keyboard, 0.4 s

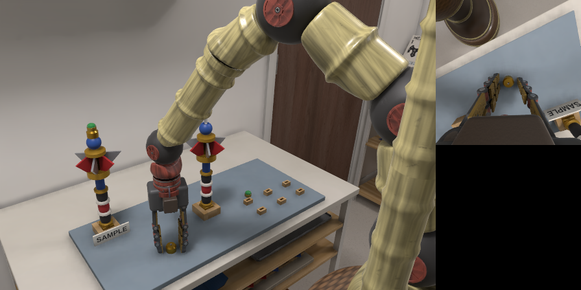R -114 651 745, 0 100 0, -97 0 -26, 44. Base. Camera 1471, 0 44 90, 100 -1 0

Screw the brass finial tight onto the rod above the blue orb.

> r1 x40
